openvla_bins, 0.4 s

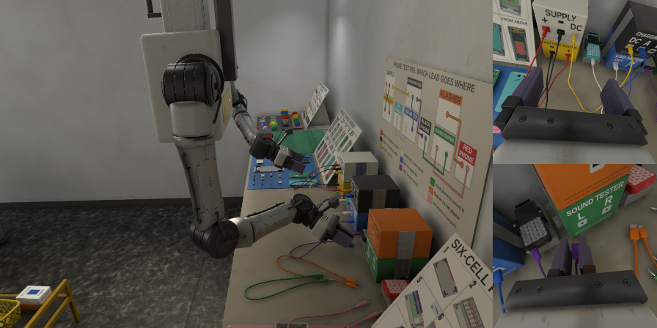R 310 232 1049, 82 52 -24, -46 36 -81, 15. L 214 -2 1359, 92 37 8, -7 37 -93, 94. Base. Camera 681, -6 -93 -37

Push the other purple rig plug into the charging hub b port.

125 66 173 125 82 108 0 128 128 128 128 128 128 254 128 128 128
